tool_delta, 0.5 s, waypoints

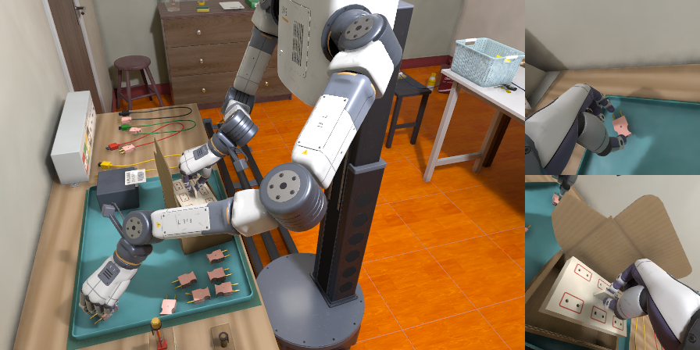R -183 656 837, -19 96 19, -94 -12 -32, 0, tips 16 39 124, 18 54 125, 6 45 63, -10 43 56, -22 42 51. L -346 741 536, -20 97 15, 62 0 79, 29, tips 15 -16 124, 15 -77 126, 6 -44 75, -10 -40 66, -21 -39 60. Base. Camera 792, 1 59 81, 100 -1 0

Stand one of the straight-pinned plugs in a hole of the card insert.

R507495529498497506501t502514495i501487495m500500500r500500500l501500500 L498501510499501501501t500501500i500500500m500500499r500500500l500500500 B500500500
